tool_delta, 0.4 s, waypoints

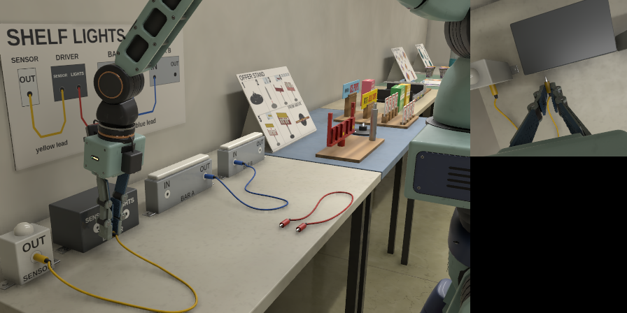R -238 364 807, -15 99 8, 50 1 86, 11. Base. Camera 1200, 0 27 96, 100 0 0

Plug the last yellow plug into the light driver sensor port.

R504506500500500500489 B500500500
